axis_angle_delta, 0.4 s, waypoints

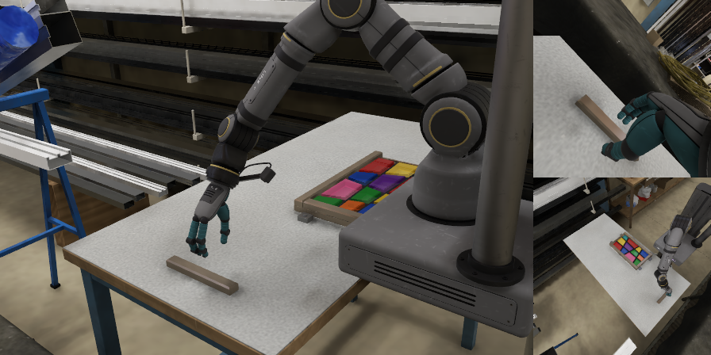R 417 237 61, 0 0 -100, -1 100 0, 43, tips 13 11 105, 17 67 105, 4 67 105. Base. Camera -242 851 575, 59 -70 -39, -77 -63 -4

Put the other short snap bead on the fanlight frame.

position: 1.0 3.1 -2.0; rotation: 0.54 -0.78 -0.31 0.5; gripper: 4.3; thumb: 0.0 0.0 -0.1; index: 0.0 0.0 0.0; middle: 0.0 0.0 0.0
base: 0.0 0.0 0.0
